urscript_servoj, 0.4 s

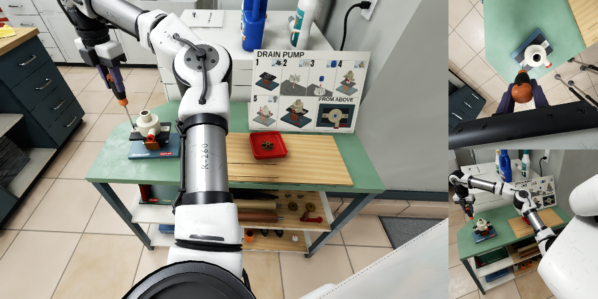R joints 29 111 -89 60 -71 101 83, 860 39 268, -1 2 -100, -76 -65 0, 31. Torso joints 601. Base. Head -24 48. Camera 241 -32 591, 61 -27 -74, -40 -92 0
servoj([0.5018, 1.9358, -1.5506, 1.0520, -1.2358, 1.7649, 1.4546])
rq_move(183)
set_torso([0.601])
set_base([0.000, 0.000, 0.0000])
set_head([-0.4122, 0.8379])

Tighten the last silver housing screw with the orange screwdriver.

servoj([0.4949, 1.9490, -1.5890, 1.0426, -1.2129, 1.7452, 1.8335])
rq_move(205)
set_base([0.000, 0.000, -0.0003])
